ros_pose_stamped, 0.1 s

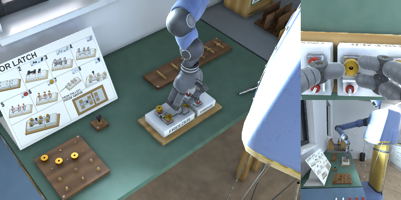R 449 -167 74, 0 0 -100, 37 93 0, 16, tips 0 -20 158, 15 19 160, -15 18 160. Base. Camera 48 766 1111, 36 -61 -71, -86 -52 1
pose: {position: {x: 0.4494, y: -0.1668, z: 0.0736}, orientation: {x: -0.186, y: -0.982, z: -0.002, w: 0.000}}
gripper: {position: 0.0160}
thumb: {thumb_x: 0.0000, thumb_y: -0.0200, thumb_z: 0.1581}
index: {index_x: 0.0152, index_y: 0.0189, index_z: 0.1598}
middle: {middle_x: -0.0152, middle_y: 0.0181, middle_z: 0.1598}
base: {forward: 0.0000, left: 0.0000, turn_left: 0.000}

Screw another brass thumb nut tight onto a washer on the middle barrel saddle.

pose: {position: {x: 0.4495, y: -0.1662, z: 0.0745}, orientation: {x: -0.168, y: -0.986, z: -0.002, w: 0.001}}
gripper: {position: 0.0103}
thumb: {thumb_x: 0.0000, thumb_y: -0.0188, thumb_z: 0.1587}
index: {index_x: 0.0152, index_y: 0.0144, index_z: 0.1603}
middle: {middle_x: -0.0152, middle_y: 0.0136, middle_z: 0.1603}
